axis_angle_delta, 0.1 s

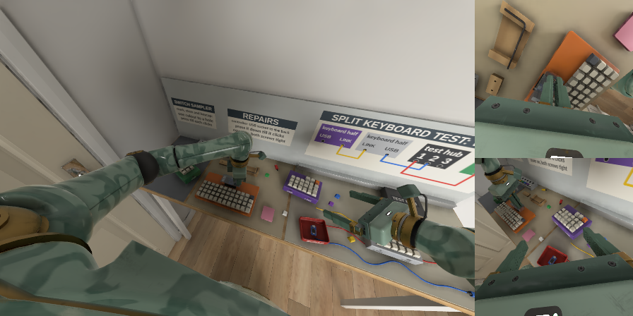R 423 -178 174, 51 64 -58, 78 -62 0, 110. L 474 157 50, 0 1 -100, -93 -36 0, 6. Base. Head 21 47. Camera 117 28 598, 64 24 -73, 36 -93 0

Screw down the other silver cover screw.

right position: 0.0 0.0 0.0
left position: 0.0 0.0 0.1; rotation: 0.00 -0.01 -1.00 5.4; gripper: 0.0
base: 0.0 0.0 0.0
head: -0.1 0.0
